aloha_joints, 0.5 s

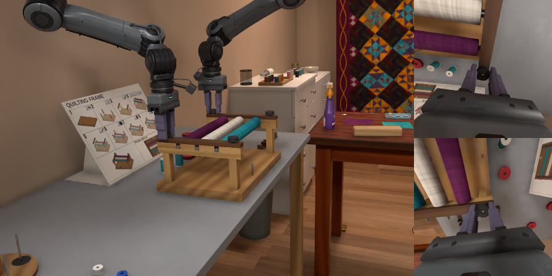R joints 10 51 -44 95 -62 -41 159, 318 -326 977, 0 0 -100, 83 57 0, 27. L joints 45 0 -115 92 -67 -46 -150, 142 -35 974, 0 1 -100, -47 88 1, 29. Torso joints 746. Base. Camera -883 490 1262, 81 -53 -26, -56 -83 -6
[0.780, 0.001, -2.010, 1.600, -1.166, -0.799, -2.610, 0.31, 0.169, 0.891, -0.769, 1.661, -1.077, -0.713, 2.774, 0.29, 0.746, 0.000, 0.000, 0.000]

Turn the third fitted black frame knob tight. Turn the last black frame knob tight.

[0.782, 0.000, -2.013, 1.601, -1.166, -0.798, -2.616, 0.51, 0.166, 0.891, -0.766, 1.661, -1.076, -0.713, 2.788, 0.51, 0.746, 0.000, 0.000, 0.000]
